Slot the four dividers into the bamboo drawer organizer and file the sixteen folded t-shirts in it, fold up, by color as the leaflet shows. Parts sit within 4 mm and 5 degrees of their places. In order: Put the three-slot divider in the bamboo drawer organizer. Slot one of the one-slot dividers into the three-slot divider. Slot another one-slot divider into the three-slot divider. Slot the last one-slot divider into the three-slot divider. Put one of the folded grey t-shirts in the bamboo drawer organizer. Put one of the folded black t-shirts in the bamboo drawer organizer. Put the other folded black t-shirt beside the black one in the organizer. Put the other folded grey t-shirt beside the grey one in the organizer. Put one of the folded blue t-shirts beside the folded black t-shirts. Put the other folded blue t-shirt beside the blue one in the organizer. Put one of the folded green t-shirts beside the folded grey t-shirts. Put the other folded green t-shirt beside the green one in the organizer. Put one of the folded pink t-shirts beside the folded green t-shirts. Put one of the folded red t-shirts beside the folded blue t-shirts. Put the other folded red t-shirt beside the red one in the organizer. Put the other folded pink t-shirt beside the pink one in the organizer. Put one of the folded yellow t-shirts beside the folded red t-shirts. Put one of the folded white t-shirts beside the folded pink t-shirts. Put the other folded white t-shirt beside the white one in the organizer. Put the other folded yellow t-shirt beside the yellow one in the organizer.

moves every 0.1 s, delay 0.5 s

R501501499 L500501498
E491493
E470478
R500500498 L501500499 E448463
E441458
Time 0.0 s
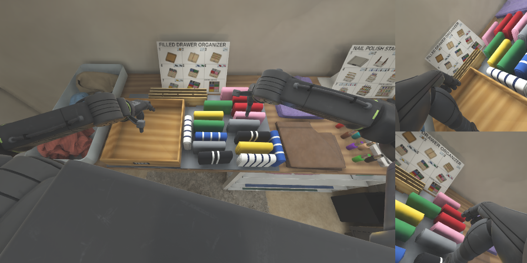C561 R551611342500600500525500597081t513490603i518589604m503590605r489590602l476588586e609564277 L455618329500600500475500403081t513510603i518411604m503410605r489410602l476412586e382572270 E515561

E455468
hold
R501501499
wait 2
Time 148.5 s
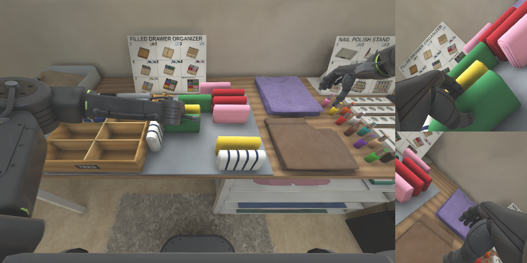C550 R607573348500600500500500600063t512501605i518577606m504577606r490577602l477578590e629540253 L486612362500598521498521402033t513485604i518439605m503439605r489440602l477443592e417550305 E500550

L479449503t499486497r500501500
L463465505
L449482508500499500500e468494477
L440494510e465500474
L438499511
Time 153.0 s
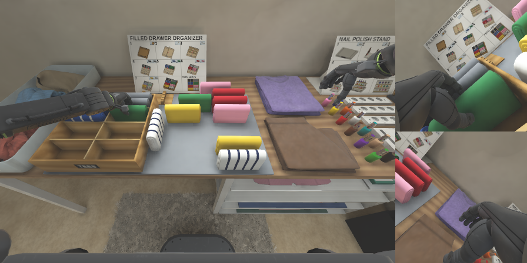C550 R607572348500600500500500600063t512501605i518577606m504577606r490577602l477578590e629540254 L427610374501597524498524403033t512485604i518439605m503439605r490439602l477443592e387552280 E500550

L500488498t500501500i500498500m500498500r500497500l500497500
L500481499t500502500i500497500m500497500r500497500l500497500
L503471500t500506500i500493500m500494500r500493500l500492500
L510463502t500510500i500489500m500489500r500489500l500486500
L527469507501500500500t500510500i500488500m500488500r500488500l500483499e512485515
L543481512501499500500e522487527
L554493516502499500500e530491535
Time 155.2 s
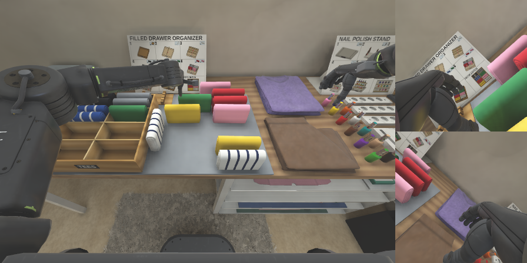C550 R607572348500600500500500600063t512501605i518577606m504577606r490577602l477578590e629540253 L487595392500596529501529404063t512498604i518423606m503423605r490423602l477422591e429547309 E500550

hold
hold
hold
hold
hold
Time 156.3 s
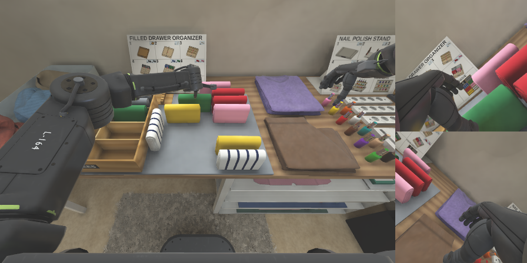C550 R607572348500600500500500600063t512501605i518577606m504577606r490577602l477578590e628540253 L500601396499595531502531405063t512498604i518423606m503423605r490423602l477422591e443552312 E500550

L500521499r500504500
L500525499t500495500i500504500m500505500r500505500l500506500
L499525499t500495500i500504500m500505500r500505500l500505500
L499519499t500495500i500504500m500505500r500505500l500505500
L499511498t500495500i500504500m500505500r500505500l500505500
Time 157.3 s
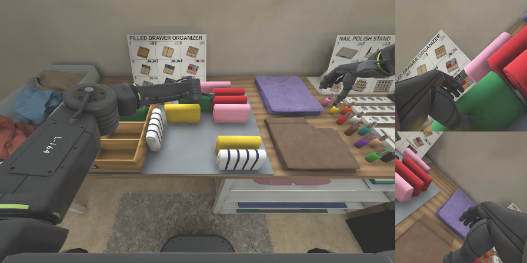C550 R607572348500600500500500600063t512501605i518577606m504577606r490577602l477578590e628540253 L500612396499595531502531405045t513489604i518430606m504432605r490431602l477432592e444558312 E500550

Lt500499500i500501500m500501500r500501500l500503500
Lt500493499i500503499m500503499r500501499
Lt501487498i500504499m500504499r500502499
Lt501485497i500507498m500504499
Lr500502500
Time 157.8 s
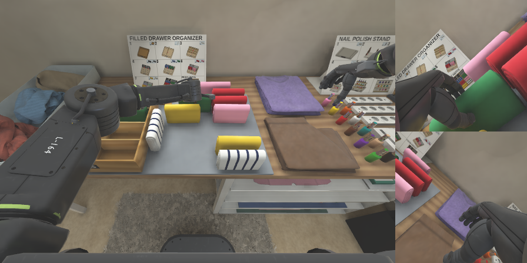C550 R607572348500600500500500600063t512501605i518577606m504577606r490577602l477578590e628540253 L500612396499595531502531405036t513485605i518437606m503437606r490438603l477440592e445559312 E500550

Li500508498m500505499
Li499508499
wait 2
L499492499
L499481499
L499464499e496478501
L499450498e496469500
L499439498e496465499
L496436497e494465497
L485443492e483468495
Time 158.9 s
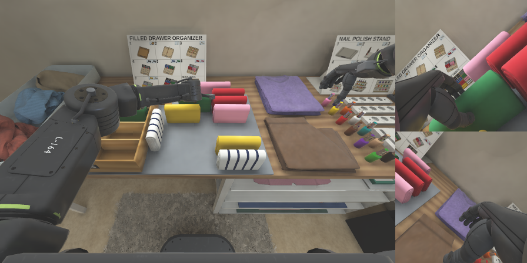C550 R607572348500600500500500600063t512501605i518577606m504577606r490577602l477578590e628540253 L500612396499595531502531405033t513484604i517438605m503438605r490438602l477442592e445558312 E500550

L469455485e467471491
L453472479t499486497m501504499r500502500
L443487474
L438497472499501500500
L437501472e441498473
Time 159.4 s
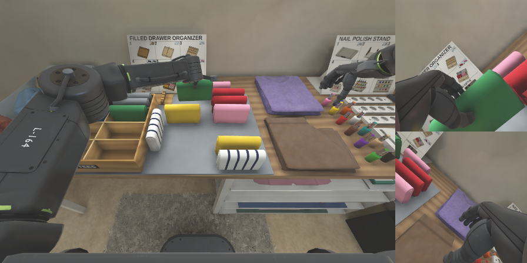C550 R607572348500600500500500600063t512501605i518577606m504577606r490577602l477578590e628540253 L499590396499595531502531405033t514484604i517438605m503438605r490438602l477442592e442546311 E500550

L438502472e444499469
L438502471e448500466
L437501471498500500500e450501462
L437501471e453504459
L437501471e457504456
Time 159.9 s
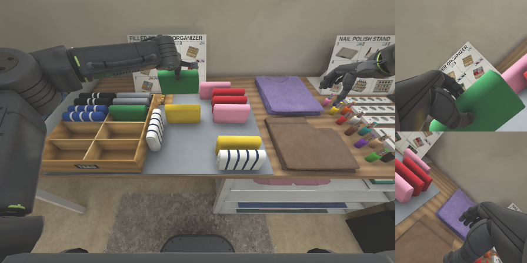C550 R607572348500600500500500600063t512501605i518577606m504577606r490577602l477578590e629540253 L481578388499595531501531405033t513484604i517438605m503438605r489438603l477442592e421539305 E500550

L437502471499501501500
L439502472
L444503475
L459509481499500500500
L475514488
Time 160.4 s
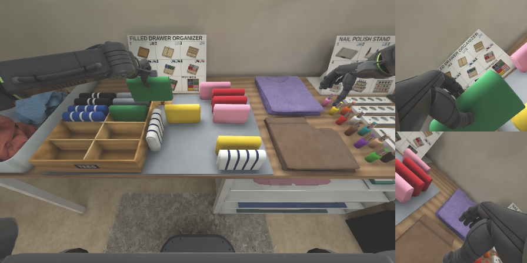C550 R607572348500600500500500600063t512501605i518577606m504577606r490577602l477578590e629540253 L454578375500595530501530405033t513484604i517438605m503438605r489438603l477442592e397540289 E500550

L489513494
L496507498499500500500
hold
hold
hold
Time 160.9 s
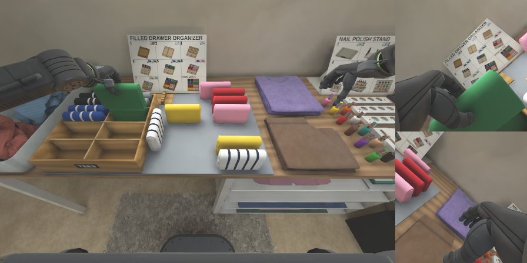C550 R607571348500600500500500600063t512501605i518577606m504577606r490577602l477578590e629540254 L429578365500595530499530405033t513484604i517438605m503438605r489438603l477442592e382544270 E500550

hold
hold
L501501499
hold
hold
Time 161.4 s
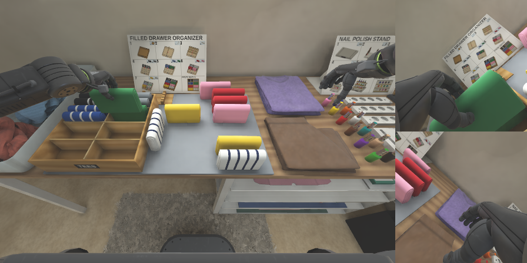C550 R607572348500600500500500600063t512501605i518577606m504577606r490577602l477578590e629540254 L426581363500596529499529404033t513484604i517438605m503438605r489438603l477442592e380545267 E500550

hold
L501508498501500500500
L501517499
L500527499501500501500
L500533499501501501500
L500538499e502507505
L500539498
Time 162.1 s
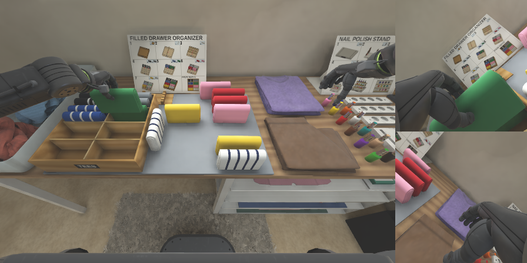C550 R607572348500600500500500600063t512501605i518577606m504577606r490577602l477578590e629540254 L426582363500596529500529404033t513484604i517438605m503438605r489438603l477442592e381545268 E500550

L500541498
L500541498
L500535499
L500525499
L500514498i501507498m500504499r500503499
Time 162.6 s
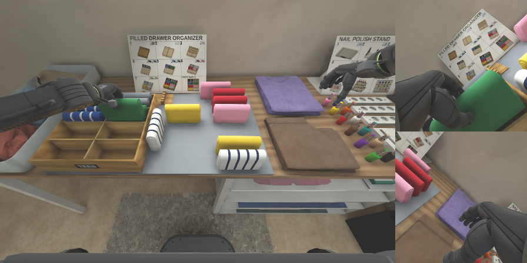C550 R607572348500600500500500600063t512501605i518577606m504577606r490577602l477578590e629540254 L427595364499595530498530405033t513484604i517438605m503438605r489438603l477442592e381549268 E500550

hold
hold
hold
hold
R493503502 Lt500493499i500503500m500502500r500501500
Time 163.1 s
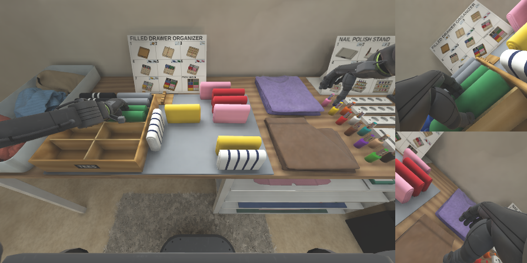C550 R607572348500600500500500600063t512501605i518577606m504577606r490577602l477578590e629540254 L427610363499595530498530405033t513484604i517439605m503438605r489438603l477442592e382554271 E500550

R485506505501500500500e497499510 L500500499t500501500i500501500m500501500r500501500
R472510511503500500500e495497515 L499498499i500499500m500499500r500499500l500499500
R462514515504500500500 L499494499t500502500i500498500m500498500r500498500l500498500
R454516519505501500500 L500487498t500501500i500497500m500497500r500497500l500497500
R449518521505501500500 L500478498t500502500i500497500m500497500r500497500l500496500
R447519522505501500500 L498465498t500508500i500492500m500492500r500491500l500487500e497484493
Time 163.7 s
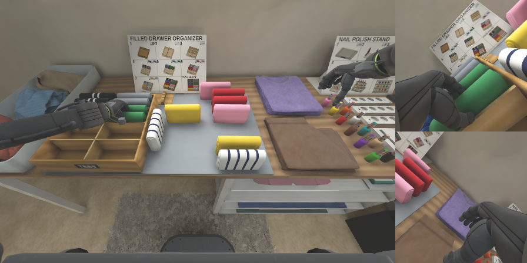C550 R606572349500600500500500600063t512501605i518577606m504577606r490577602l477578590e629540254 L427611363499595530498530405034t513484604i518438605m503438605r489438602l477442592e381555271 E500550

R446519522505500500500 L494453497t500512500i500488500m500488500r500487500l500483499
R447519522506500501500 L482449490495499500500
R447519522506500501500e473492539 L469452483490499500500
R446519522506500501500e469494540 L457458478486499499500l500498499
R446519522506501500500e466496540 L452462476485500499500i499499500m500499500
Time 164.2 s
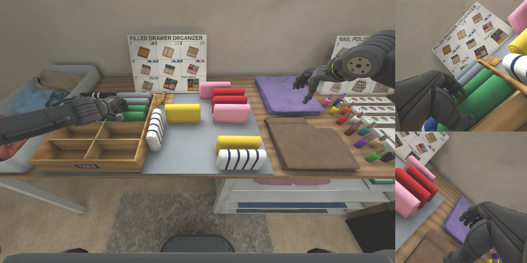C550 R588578357501600506501494600063t512501605i518577606m504577606r490577602l477578590e625537263 L427605363499595530498530405040t513487604i518435605m503435605r489435602l477438592e381553270 E500550

R446520522506501500500e464500539 L452466475485500499500
R448520522506501500500 L455469476486500500500
R453523520505500501500 L464475480489500500500
R460526517505500501500 L474482485491500500500
R474526511 L485490491
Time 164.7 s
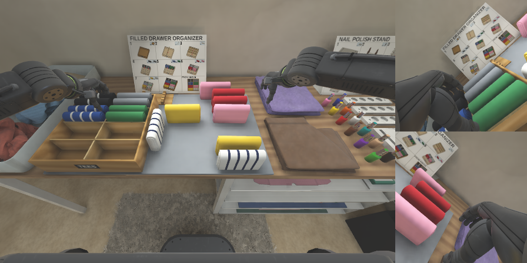C550 R565587368501599513501487599063t512501605i518577606m504577606r490577602l477578590e614533280 L415584357499598519500519402063t513499604i518423605m503423605r489423602l478422591e378547261 E500550

R487523505
R497515501
hold
hold
hold
